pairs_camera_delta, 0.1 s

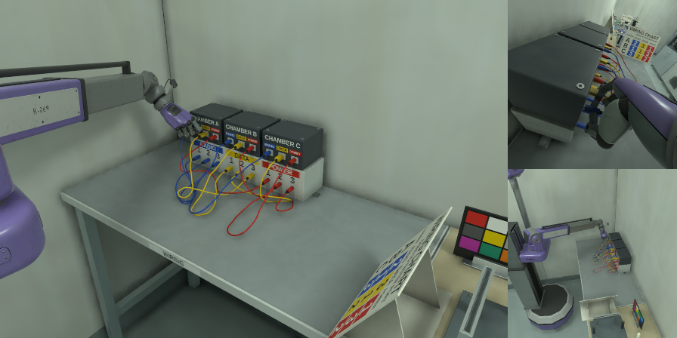R -211 -114 1409, 26 70 66, 73 30 -61, 0, tips 15 38 103, 21 58 103, 7 33 70, -8 29 64, -17 31 57. Base. Camera 1423, -2 -89 -46

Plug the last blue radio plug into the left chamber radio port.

position x=+3 y=-2 z=+5 rotation rx=+0.1 ry=-0.2 rz=-0.4 thumb thumb_x=+5 thumb_y=+14 thumb_z=-8 index index_x=+0 index_y=-14 index_z=-9 middle middle_x=+0 middle_y=+0 middle_z=+0 ring ring_x=+0 ring_y=+0 ring_z=-1 little little_x=+1 little_y=+0 little_z=+0 | base forward=+0 left=+0 turn_left=+0.0
